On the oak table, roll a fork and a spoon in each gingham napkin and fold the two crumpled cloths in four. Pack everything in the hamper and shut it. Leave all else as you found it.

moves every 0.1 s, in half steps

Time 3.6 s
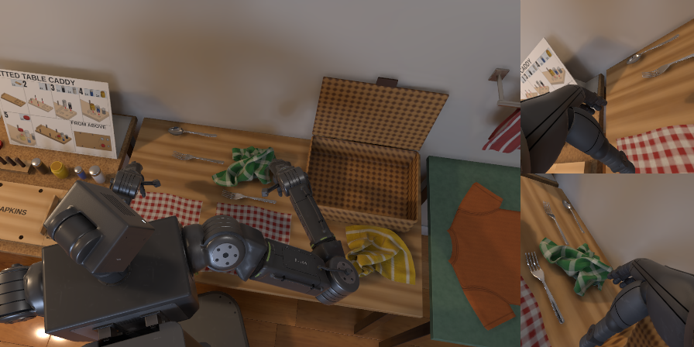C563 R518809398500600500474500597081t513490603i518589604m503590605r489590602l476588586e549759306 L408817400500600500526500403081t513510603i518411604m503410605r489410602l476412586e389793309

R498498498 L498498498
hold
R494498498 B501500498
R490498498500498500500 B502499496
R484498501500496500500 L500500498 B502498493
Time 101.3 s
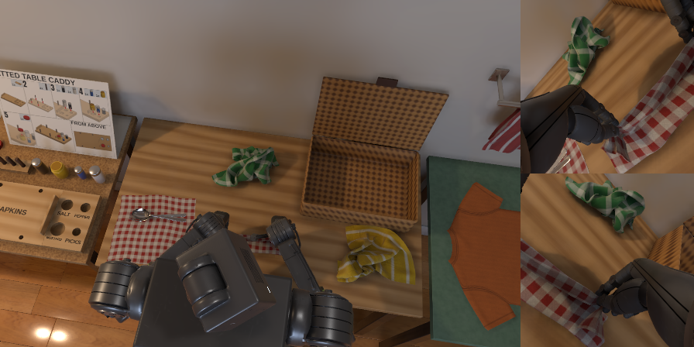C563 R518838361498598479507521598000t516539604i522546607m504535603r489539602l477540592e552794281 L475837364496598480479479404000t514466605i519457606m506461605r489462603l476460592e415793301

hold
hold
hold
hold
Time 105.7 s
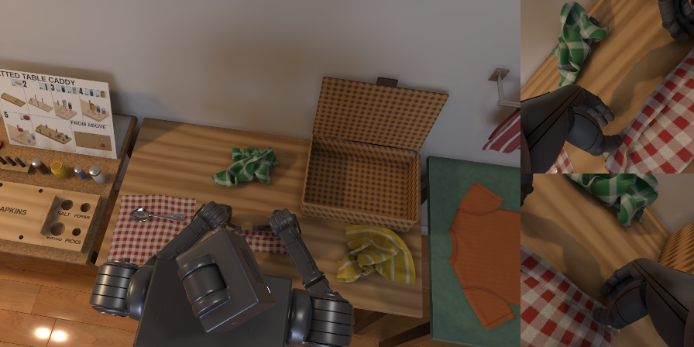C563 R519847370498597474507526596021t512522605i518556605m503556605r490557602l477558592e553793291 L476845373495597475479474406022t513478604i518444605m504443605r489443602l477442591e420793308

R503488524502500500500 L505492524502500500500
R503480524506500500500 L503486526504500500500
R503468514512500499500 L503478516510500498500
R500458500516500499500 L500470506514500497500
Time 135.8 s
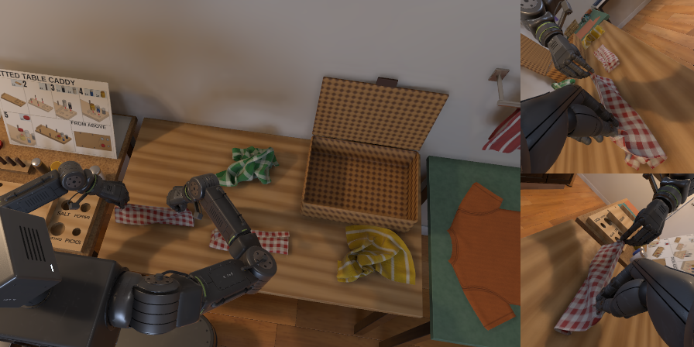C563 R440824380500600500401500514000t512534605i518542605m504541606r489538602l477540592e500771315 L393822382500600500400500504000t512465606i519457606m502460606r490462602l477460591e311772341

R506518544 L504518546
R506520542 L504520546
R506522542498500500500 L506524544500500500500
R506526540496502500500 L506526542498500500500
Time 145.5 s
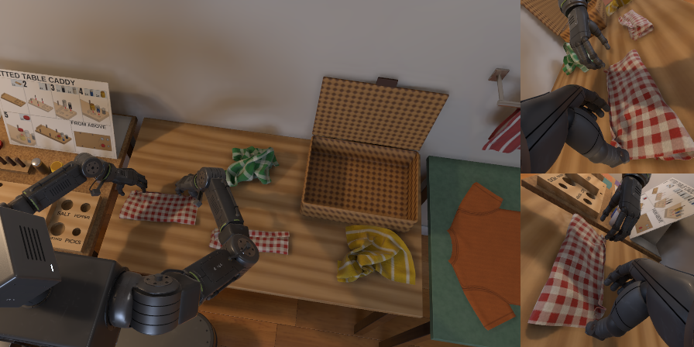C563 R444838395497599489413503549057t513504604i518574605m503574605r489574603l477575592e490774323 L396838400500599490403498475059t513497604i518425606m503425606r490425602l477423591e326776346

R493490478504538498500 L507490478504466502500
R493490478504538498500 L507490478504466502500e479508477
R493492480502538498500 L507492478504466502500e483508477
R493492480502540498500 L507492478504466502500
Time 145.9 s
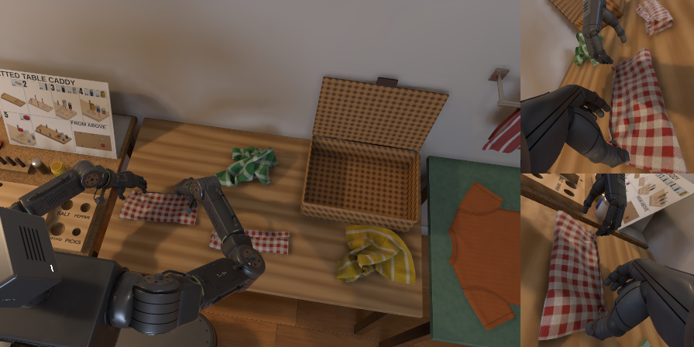C563 R443836392497600492426503567057t513504604i518574605m503574605r489574603l477575592e494776316 L397836397501600492410497457059t513497604i518425606m503425606r490425602l477423591e322778342

R493492480502540498500 L507492478504466500500
R493490478504540498500 L507490478504466500500
R493490480504538496500 L507490478504466502500
R493490480504538496500 L507492476504466502500
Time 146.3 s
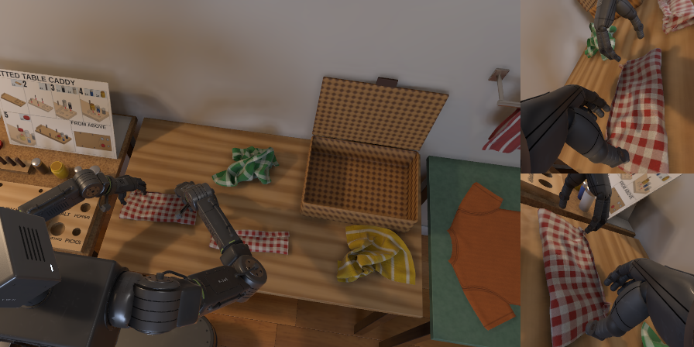C563 R442835390497600494442503581057t513504604i518574605m503574605r489574603l477576592e494778310 L398835394502600494419498441059t513497604i518425606m503425606r490425602l477423591e321781337

R493492480504538496500 L509492478504466502500
R493492478504540496500 L507492478504466502500
R493492480504540498500 L509490478504466502500
R493492480504540496500 L507490478504466502500
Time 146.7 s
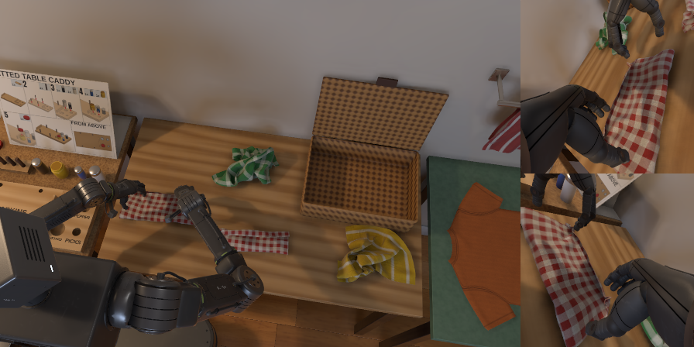C563 R441834387498600497461502592057t513504604i518574605m503574605r489574603l477576592e492782304 L399834391502600496432498427059t513497604i518425606m503425606r490425602l477423591e322785331

R493492480504540496500e477524473 L507490478504466502500
R493492480502538496500e475522475 L507492478504468502500
R493490482504536498500 L507492480504470502500
R493492484502530498500 L505494482504474502500
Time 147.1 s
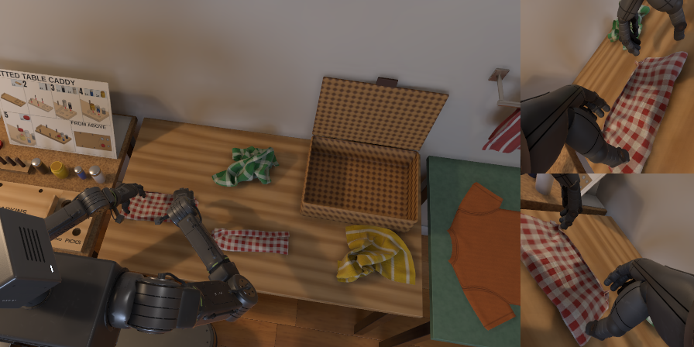C563 R440833384499600498481501598057t513504604i518574605m503574605r489574603l477576592e488786300 L400833387501600499446499416059t513497604i518425606m503425606r490425602l477423591e326788325

R495494486502526498500 L505494484502478502500
R496494490502518498500 L503496488502484502500
L502496494
R498498496
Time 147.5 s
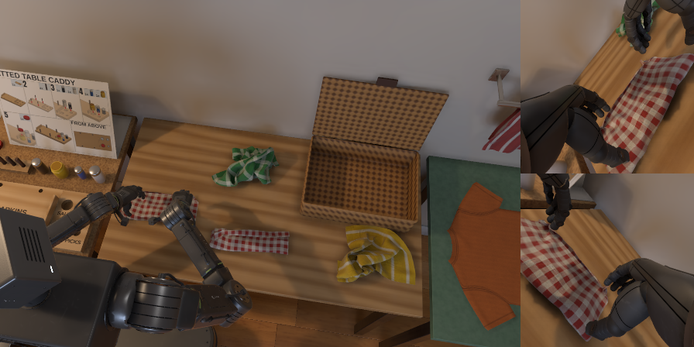C563 R439832382499600500493500600057t513504604i518574605m503574605r489574603l477576592e485788297 L401832386500600500455500411059t513497604i518425606m503425606r490425602l477423591e328790321

hold
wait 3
R500500500 L500500498
R500502500
hold
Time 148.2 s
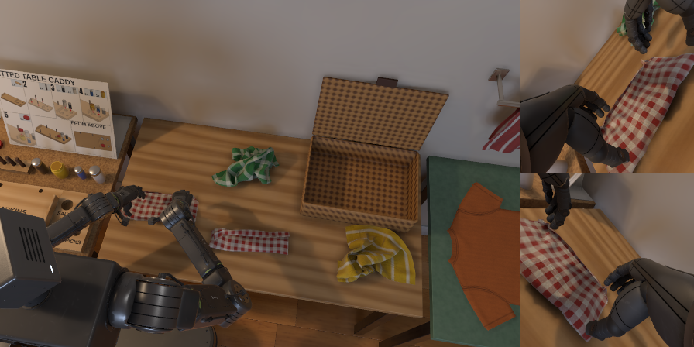C563 R439832382500600500493500600057t513504604i518574605m503574605r489574603l477576592e485788297 L401832386500600500455500410059t513497604i518425606m503425606r490425602l477423591e329790321

hold
hold
R496506498t500503500i500497500m500497500r500498500l500498500 L500506498
R494512496t500508500m500498500 L500514496500498500500
R492522494t500503500i500498500 L500524494
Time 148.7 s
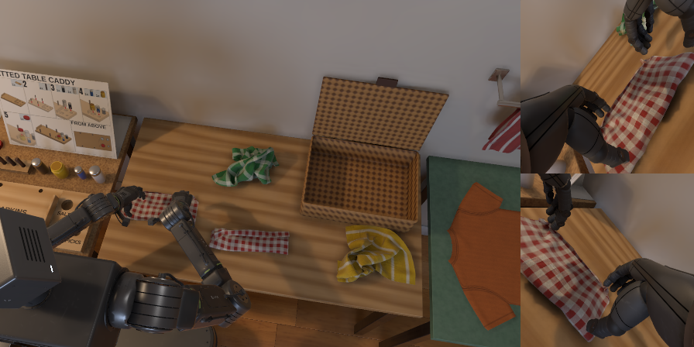C563 R439834382500600500493500600050t513509604i518571605m503572605r489573603l478572593e484788297 L401834386500600500456500410059t513497604i518425606m503425606r490425602l477423591e329790321

R490528492t500508500i500496500m500498500 L500530492500496500500
R488532491t500498500i500499500m500499500 L500534492
R488534491l499502499 L502534490500496500500
R488534491i500502500l499503499 L500534492
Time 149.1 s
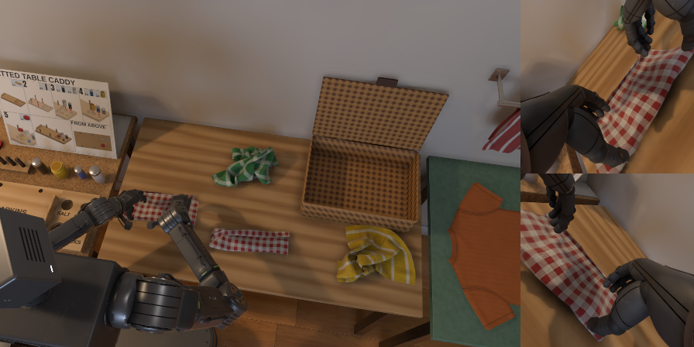C563 R437839381500600500493500600049t513509604i518570605m503571605r489572603l478570593e482789296 L401839384500600500458500409059t513497604i518425606m503425606r490425602l477423591e330791319

R490534490l499502499 L502534492500496500500
R494536492i500501500l499503499 L500536494
R496536494 L500536496
R498534496 L500534496
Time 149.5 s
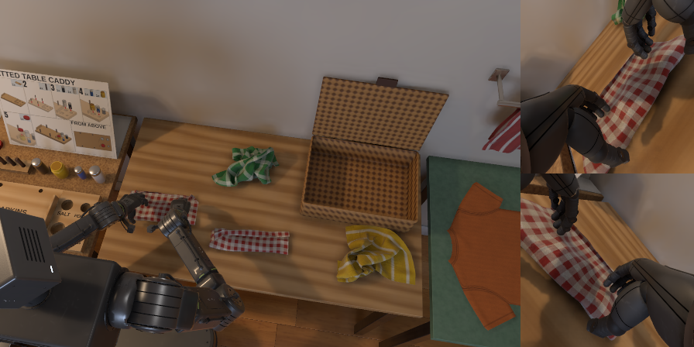C563 R436845381500600500493500600051t513508604i518571605m503571605r489572603l478570593e480790295 L401845384500600500459500409059t513497604i518425606m503425606r490425602l477423591e331792318

R498532498 L500530498
R498526498 L500526498
R500520498 L500520498
R500512498 L500512498
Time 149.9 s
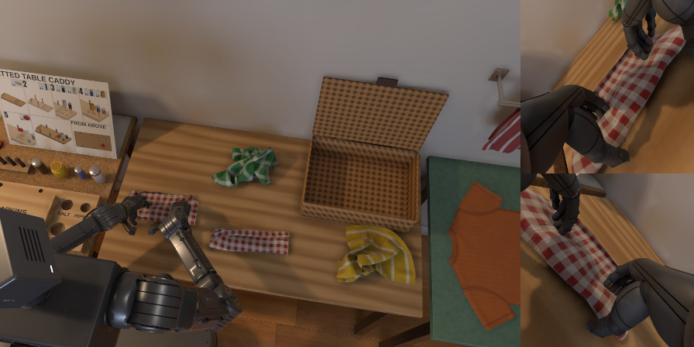C563 R436849380500600500493500600051t513508604i518571605m503571605r489572603l478570593e479791295 L401849384500600500459500409059t513497604i518425605m503425606r490425602l477423591e333792317

hold
hold
Lm500499500
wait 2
Rt500505500i500495500m500495500r500496500l499501499 Lt500495500i500504500m500505500r500505500l500505501
R500498500l499501499
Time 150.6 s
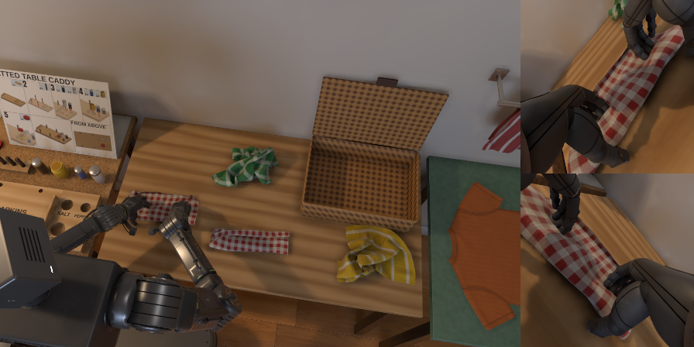C563 R436849380500600500493500600049t513508604i518570605m503570605r489572603l478570593e478791295 L402849384500600500459500409058t513496605i518425605m503426605r490425602l477424591e333793317

Rt500505500i500495500m500495500r500495500l499501499 Lt500495500i500504500m500505500r500505500l500506500
Rt500505500i500495500m500495500r500495500l499502498 Lt500496500i500505500m500505500r500505500l500504500
Ri500495500m500495500r500495500 Lt500496500i500505500m500505500r500505500l500504500
Rt500504500i500495500m500495500r500495500l499503499 Lt500496500m500505500r500505500l500505500
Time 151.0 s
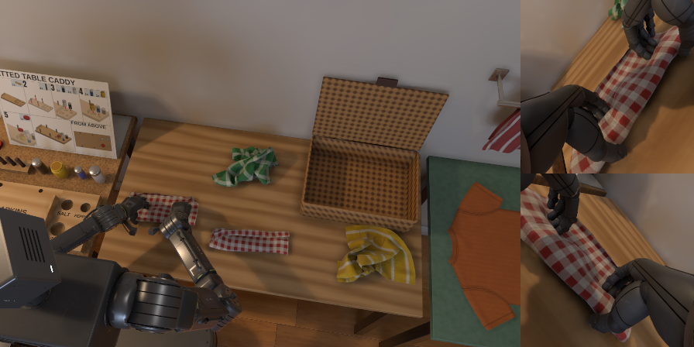C563 R436849381500600500493500600036t513514604i518564605m503563605r489565603l477569592e478791295 L402849384500600500459500409047t513491605i518430605m503432605r490432602l477431592e333793317

Rt500504500i500495500m500495500r500494500l500506499 Lt500496500i500505500m500505500r500505500
Ri500495500m500495500r500494499 Lt500496500m500505500r500505500l500504500
Rt499504500i500495500m500495500r500494499 Lt500496500i500505500m500505500r500505500l500504500
Rt499504500i500494500m500495500r500494500 Lt500495500i500505500m500505500r500505500l500505500
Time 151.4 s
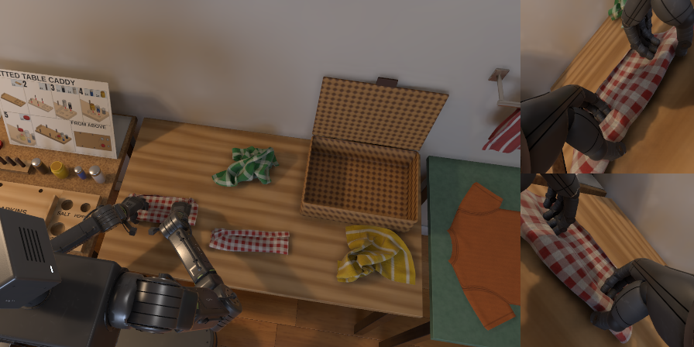C563 R436849381500600500493500600028t513518605i518559606m503558605r489558602l477575591e478791295 L402849384500600500459500409040t513488605i518434605m503437605r490438602l477436592e333793317

R500500500t500504500i500494500m500495500 Li500505500m500505500r500505500
Rt500505500i500494500m500495500r500495500 Lt500495500i500505500m500505500r500505500l500505500
Rt500505500i500493500m500495500r500494500 Lt500495500i500506500m500505500r500505500l500505500
Rt500506500i500492499m500495500 Lt500495500i500506500m500505500r500505500l500505500
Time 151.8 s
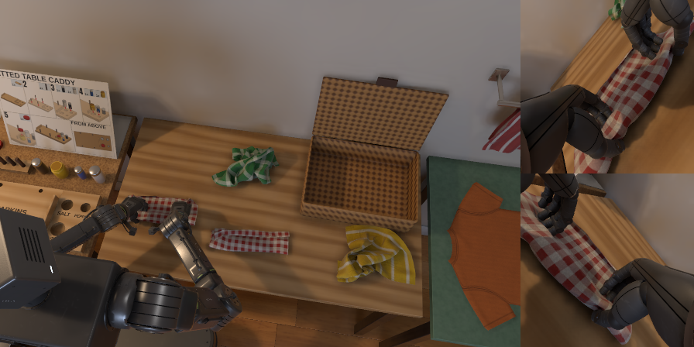C563 R436849381500600500493500600020t513520605i518554606m503552605r489552602l477575591e478791295 L402849384500600500459500409031t513484605i518439606m503442605r490444602l477442592e333793317

Rt500506500i500492500m500495500r500495500 Lt499494500i500506500m500505500r500505500l500505500
Rt500502499i500497499m500494499r500494500 Lt499493500i500507500m500506500r500505500l500505500
Rm500493499 Lt499497499i500508499m500506499r500505500l500505500
Rm500493499r500494500 Lm500506499r500505500l500505500
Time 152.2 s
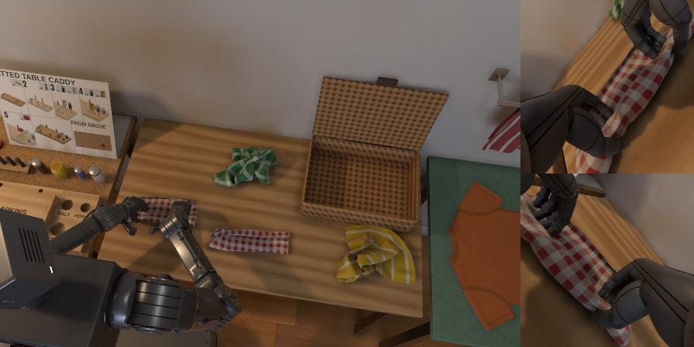C563 R436849381500600500493500600018t512519605i518550606m503549606r489546603l477575591e478791296 L402849384500600500459500409027t513484605i518441607m503446606r490450602l477448592e333793317

Rt501507499i499496499m500499499l500499500 Li500504499m500507499r500506500l500505500
R500504496t501512498i499494498m500498498 Lr500506500l500505500
Rt501517497i499492498m500497498 Lt499497500m500504499r500506500l500505500
Rt501516496i500492497l500499500 Lt500492499i500506498m500502498r500499499l500499500
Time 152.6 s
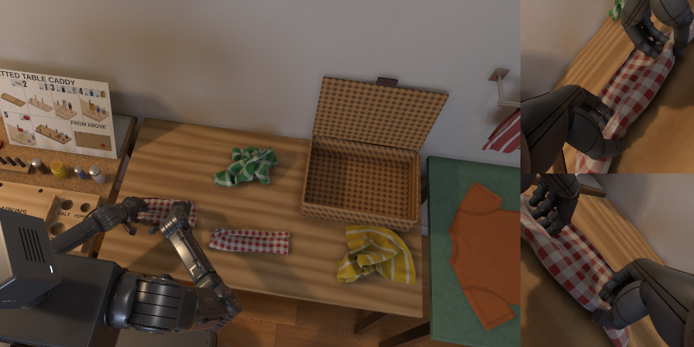C563 R436849381500600500493500600014t512521605i517548605m503548605r489543603l477574592e478791295 L402849384500600500459500409027t513486605i518443606m503449606r489456603l477454592e333793317

Ri500493498 Lt500487498i500508498m500503498l500498500
Rl500499500 Lt501483497i500509498m500504498
Rl500499500 L498502500
Rt501510497 Lt500485497
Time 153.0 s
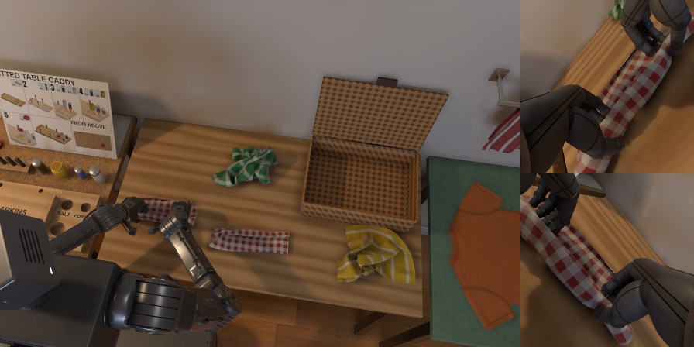C563 R436849381500600500493500600007t512526604i518545605m503546605r489542603l477573592e478791295 L402849384500600500459500409022t514483605i518446605m503450605r489453602l477452592e333793317

R500506500l500499500 Li499508498r500501500l500501500
R500506502l500499500 Lm501504499
hold
Ri499495498l500499500 Lr500502500
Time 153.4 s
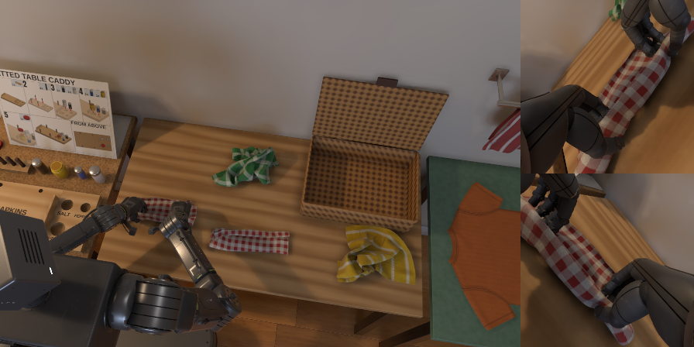C563 R436849381500600500493500600007t512526604i518545605m503546605r489542603l477571592e478791296 L402849384500600500459500409020t514482604i517447605m504451605r489453602l476453592e333792317

R502504502 L498506502t499485497i500507498m500504499
R502504504l500499500
Ri500496499 Li500507498l500501500
Rl500499500 Lt499485497m500504499r500502500
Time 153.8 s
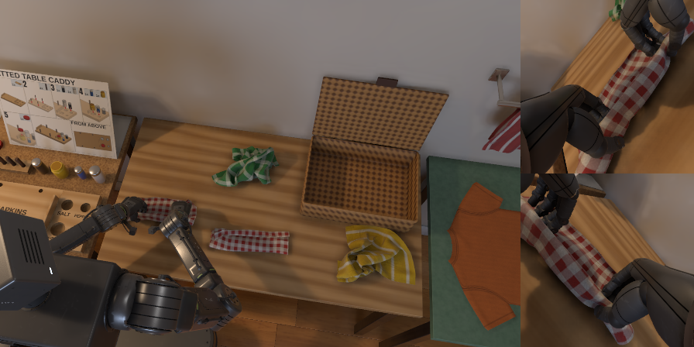C563 R436849381500600500493500600006t513526604i517544604m503546604r489542603l477570592e478791296 L402849384500600500459500409019t514482604i518448605m504451605r489454603l476453592e333793317

R502506504
Rm500498500l500499500
Rt501511497 L498506502i500507498m500505498l501501500
R500504504l500499500
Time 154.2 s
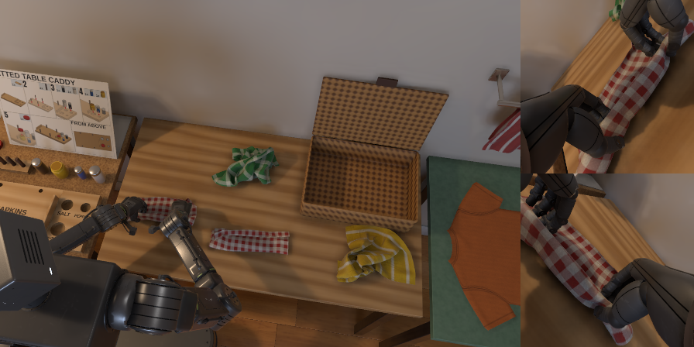C563 R436849382500600500493500600006t513526604i517543604m503545604r489542603l477569592e478791296 L402849384500600500459500409019t514482605i518448605m503452605r489455603l476454592e333792318

Ri500497499r500499500 Lt499488498i500506499m500504499r500502499
R500506504l500499500 Lt499489498i499505499m500503499
Ri500496499 Lt499488498
Rr500499499l500499500 Li500505499m500503499l500501500
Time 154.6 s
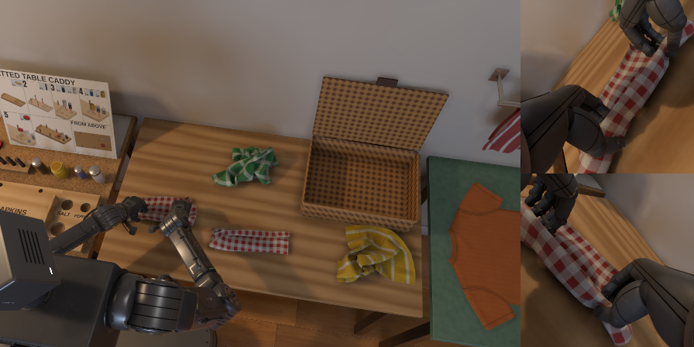C563 R436849382500600500493500600005t513526604i517542604m503545604r489542603l477568592e478791297 L402849384500600500459500409019t515482605i517449605m503453605r489456602l477455592e333792318

R502504502m500498499
Rt501512497r500499500l500499500 Lr501502500
Rr500499500
Rl500499500
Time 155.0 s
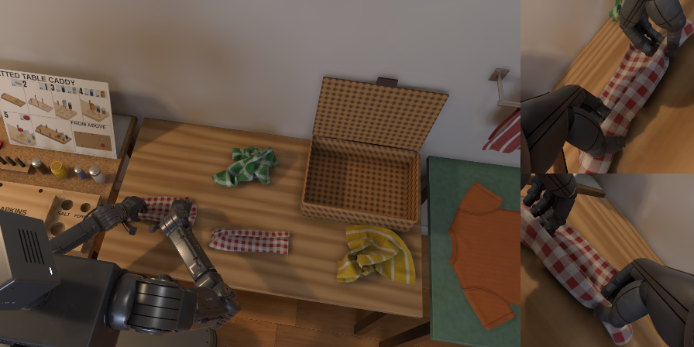C563 R436849382500600500493500600005t513526604i517542604m503544604r489541602l477567592e478791297 L402849384500600500459500409019t515483605i518449606m503453605r489457603l477456592e333792318

Li499506498
R500504500r500499500l500499500 L496506500t498487497m500503499
R500500500t501512496i500496498m501499500l500499500 L496502500t498486497i499507498
R500496498r500498500 L496498498t499485497m501504499
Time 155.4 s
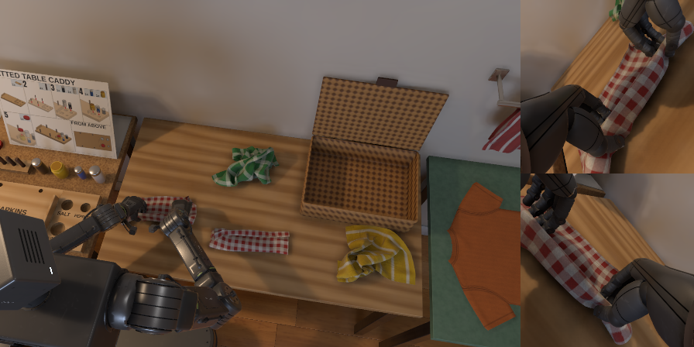C563 R436849382500600500493500600004t513526604i518543605m503543604r489541603l477566592e478791297 L402849384500600500459500409017t515481605i517449605m503453605r490458602l477456592e333792318

R500490498l500499500 L496492498t499484497i500508498
R500484496m500499500 L498486496r500501500l500501500
R500480496t501511497l500499500 L498482496t499486496i500507498m500505498l500502500
R500478494i499494498l500499500 L498478494t500488497m500504499r500503499
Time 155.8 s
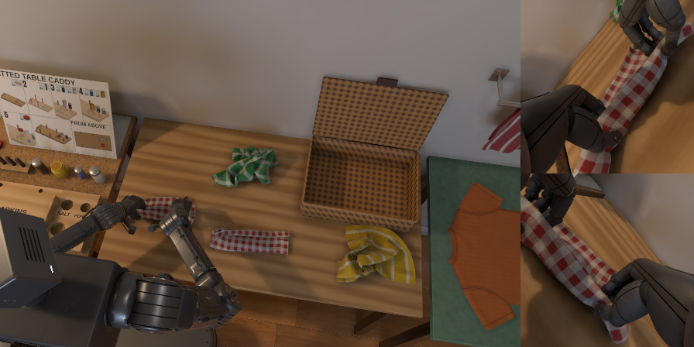C563 R436847382500600500493500600003t513528604i518544605m504543604r489541603l477566592e479791297 L401847384500600500459500409005t514473604i517454604m504457604r490457603l477457592e332792317

R500478494 L498478494t500492498r500504499l500502500
R500478494t500506499i499495499l500499500 L500476494t500496499i500503500m500501500e490496504
R500478496t500503499i499496499m500500501 L500478496m500501500r500504499l500502500
R500480496t500504499 L500480496m500502500r500504499
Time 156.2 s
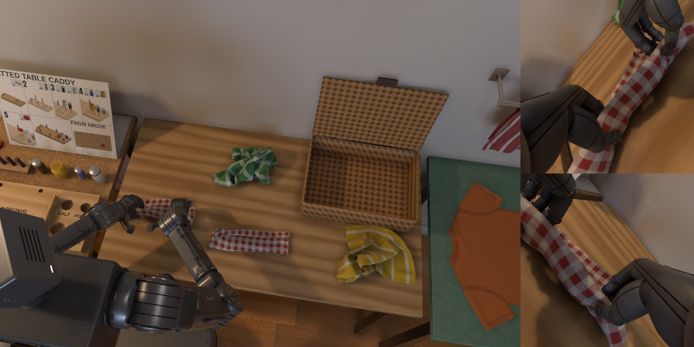C563 R436843382500600500493500600003t513528604i518544606m504543604r489541603l477564592e480790296 L401843383500600500459500409004t514473604i517455605m504458605r489458603l477459592e331792318

R500484496m500499500r501498499l500499500 L498484496
R500486496r501498499 L498488496
Lr501503499
L500494498
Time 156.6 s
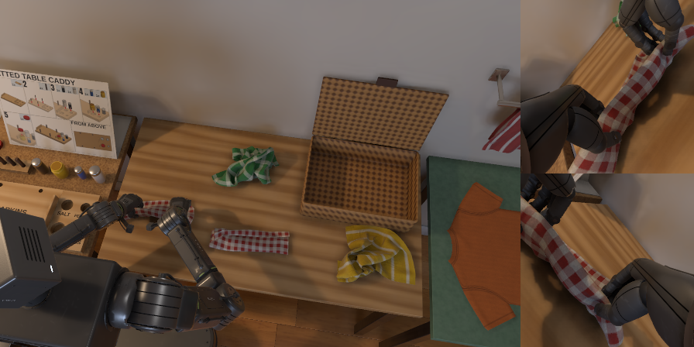C563 R436841381500600500493500600002t513529604i517544605m504543605r489539603l476564592e480790296 L401841383500600500459500409004t514474604i517456605m504459605r489459603l477460592e330792318

Rl500499500 Li500502499
hold
Lt499493499
hold
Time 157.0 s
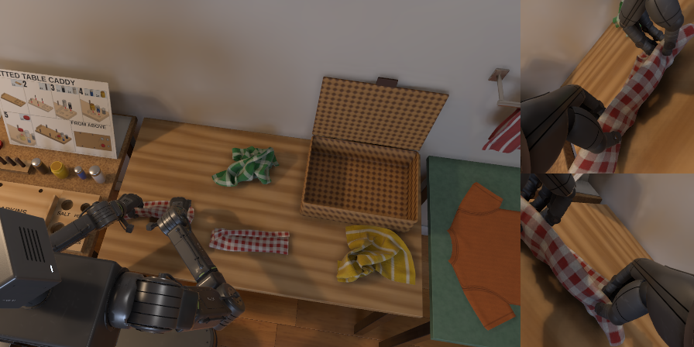C563 R436841381500600500493500600001t513530604i517543605m504543605r490539602l476563592e480790296 L401841383500600500459500409004t514474604i517456605m504459605r489459603l477460592e330792318

Rl501499500
Li500503499
Ri500497499 Lm500502500
R500494496 L498494496
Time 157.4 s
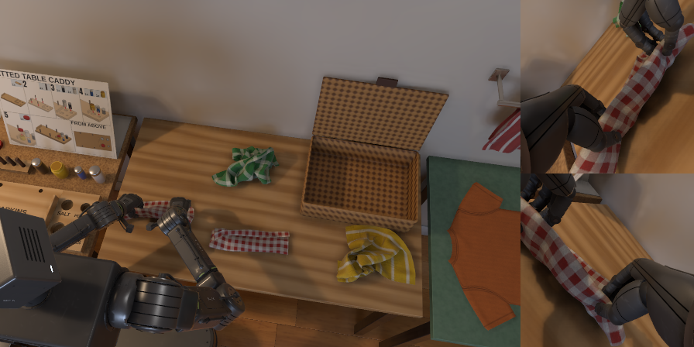C563 R436841381500600500493500600001t513530604i517543605m504543605r490539602l477562592e480790296 L401841383500600500459500409004t514474605i518456605m504459605r489459603l477460592e330792318

R498484490 L498484490t500492498
R497470482 L497472482
R497460474e518496491 L497462476
R496456466e519494485 L495458468
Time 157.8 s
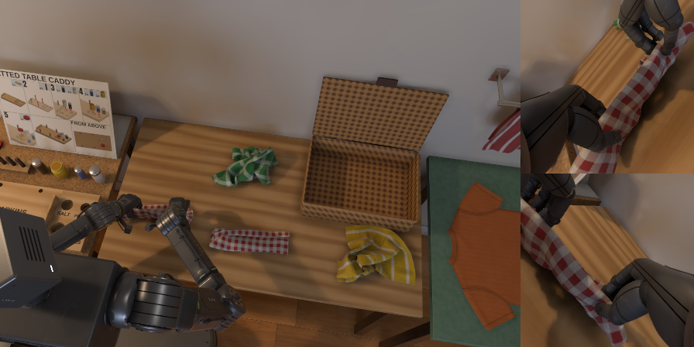C563 R436837379500600500493500600001t513530604i517543605m504543605r490539602l477562592e481790294 L401838381500600500459500409004t514474605i518456605m504460605r489459603l477460592e329792317

R494460458 L492458462t500491497i500504499
R492468450 L492466454t500489497m500502499
R492476446 L492476448t500488497i499505499r501504498
R491484442 L492484444t500487496i499505498
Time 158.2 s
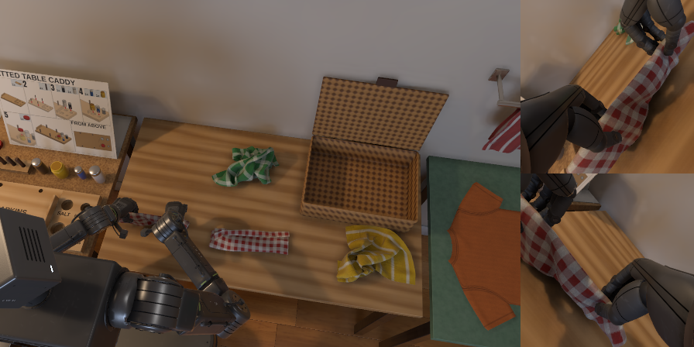C563 R435832372500600500493500600001t513530604i517543605m504543605r490539602l477562592e484789290 L400832375500600500459500409003t514475605i518457605m504460605r489459603l477460592e326792313

R491488440 L491488442t500485496i499506498m500503499
R491492438 L491490442t500484495i500507497m500503498
R491494438 L491492442i500507498
R491494438 L491494442
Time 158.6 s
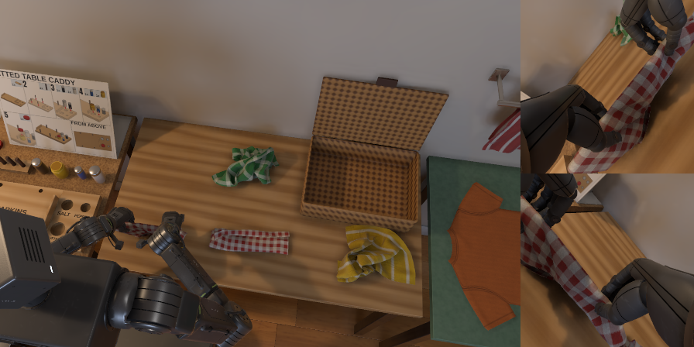C563 R433830363500600500493500600001t513530604i517543605m504543605r490539602l477562592e485789283 L399830366500600500459500409003t514475605i518457605m503461605r489460603l477460592e323791307

R491496440 L491496440
R491498438 L491498440
R493502438 L491500440e478492463
R491502438e510490460 L491502440e478492465
